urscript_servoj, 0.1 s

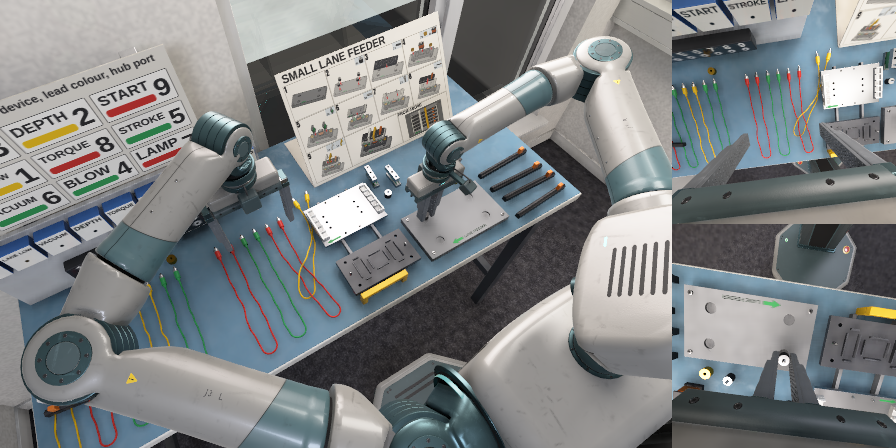R joints 99 35 -104 124 -89 79 -92, 484 -133 912, -1 0 -100, 0 100 0, 19. L joints 110 49 -92 109 106 -98 61, 552 270 1085, 0 0 -100, 0 -100 0, 128. Torso joints 674. Base. Camera 96 315 1775, 47 -23 -85, -50 -87 -4
servoj([1.7289, 0.6159, -1.8194, 2.1626, -1.5458, 1.3725, -1.6122]) # right
rq_move(217) # right
servoj([1.9113, 0.8615, -1.6029, 1.9014, 1.8543, -1.7106, 1.0575]) # left
rq_move(0) # left
set_torso([0.674])
set_base([0.000, 0.000, 0.0000])

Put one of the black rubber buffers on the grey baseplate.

servoj([1.7234, 0.6153, -1.8222, 2.1668, -1.5542, 1.3694, -1.6062]) # right
rq_move(255) # right
servoj([1.9116, 0.8620, -1.6028, 1.9029, 1.8542, -1.7104, 1.0584]) # left
set_base([0.000, 0.000, 0.0005])
